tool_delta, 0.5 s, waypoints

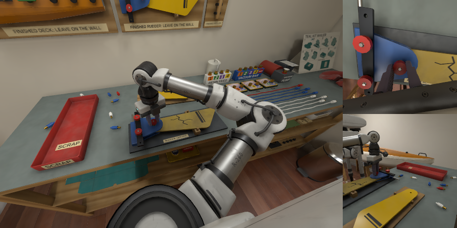R -81 397 352, 0 100 0, 80 0 60, 27. Base. Camera 474, 0 71 71, 100 0 0

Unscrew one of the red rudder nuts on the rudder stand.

R500500500500500451511 B500500500
